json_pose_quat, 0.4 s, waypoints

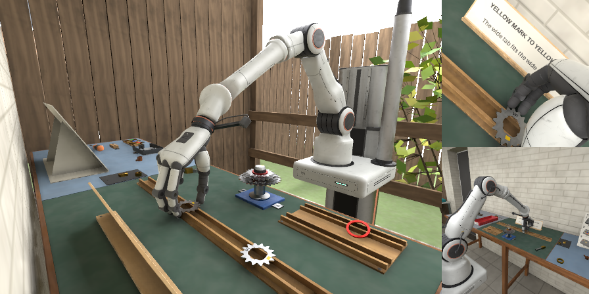R 772 -8 27, 3 1 -100, 98 18 3, 65, tips 22 23 177, 34 109 178, 9 110 178, -14 57 94, -30 56 84. Base. Camera 1059 499 302, -60 -77 -22, -78 62 -2
{"arm": {"position": [0.772, -0.008, 0.027], "rotation": [0.008, 0.641, 0.768, 0.012], "gripper": 0.065, "thumb": [0.022, 0.023, 0.177], "index": [0.034, 0.109, 0.178], "middle": [0.009, 0.110, 0.178], "ring": [-0.014, 0.057, 0.094], "little": [-0.030, 0.056, 0.084]}, "base": [0.000, 0.000, 0.000]}

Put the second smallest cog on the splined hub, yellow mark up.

{"arm": {"position": [0.772, -0.007, 0.027], "gripper": 0.048, "thumb": [0.022, 0.029, 0.176], "index": [0.034, 0.107, 0.178], "middle": [0.009, 0.107, 0.177], "ring": [-0.014, 0.057, 0.090], "little": [-0.029, 0.056, 0.080]}}
